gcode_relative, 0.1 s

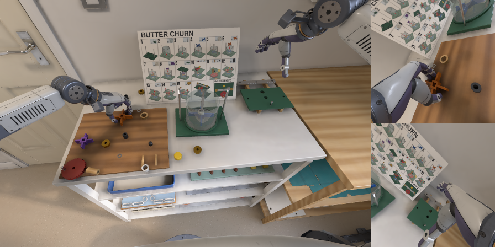R 603 -348 232, 0 0 -100, 99 12 0, 96, tips 15 -33 110, 21 126 111, 4 126 112, -12 126 109, -30 122 88. L 608 207 28, -1 0 -100, -71 71 0, 48, tips 15 -15 125, 24 -78 126, 6 -79 125, -10 -41 66, -21 -39 60. Base. Head -6 51. Camera 126 -8 532, 63 -7 -77, -11 -99 0

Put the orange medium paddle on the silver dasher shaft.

T2 G91 G1 X0.0 Y0.0 Z0.0 A0.0 B0.0 C0.0 S45.8
T2 M100 (thumb) 0.0 -3.6 0.0
T2 M100 (index) 0.0 3.0 0.0
T2 M100 (middle) 0.0 6.0 0.0
